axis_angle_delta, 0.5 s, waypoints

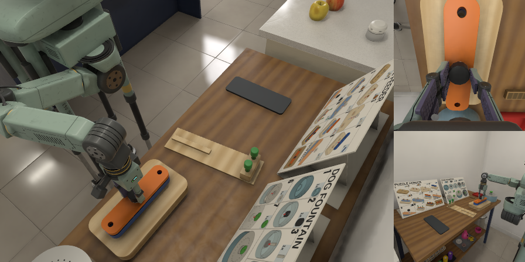R 598 -256 956, 0 -1 -100, 100 1 0, 36. Base. Camera 993 -408 1689, -41 45 -80, 80 59 -8

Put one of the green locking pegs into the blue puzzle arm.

position: 0.0 0.0 0.0; gripper: 4.7
base: 0.0 0.0 0.0
